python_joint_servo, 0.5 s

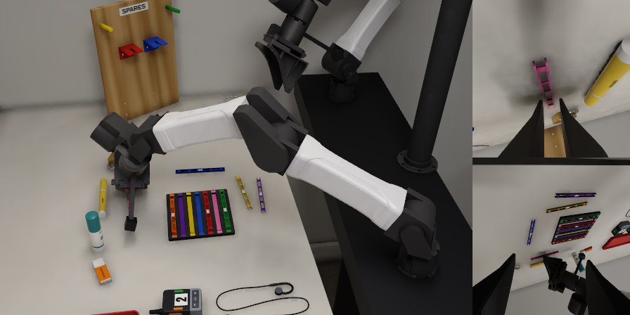R joints 25 -41 140 42 80 25, 238 -162 972, 49 43 -76, -17 90 40, 75. L joints 25 68 46 31 60 -50, 605 -17 800, 24 -66 -71, 97 17 18, 18. Camera 416 927 1578, -5 -80 -59, -100 6 0
right.servo_j([0.441, -0.711, 2.437, 0.725, 1.393, 0.444])
right.gripper.move(0.075)
left.servo_j([0.440, 1.194, 0.797, 0.537, 1.055, -0.865])
left.gripper.move(0.018)

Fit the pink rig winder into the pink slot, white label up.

left.servo_j([0.440, 1.194, 0.796, 0.565, 1.075, -0.879])
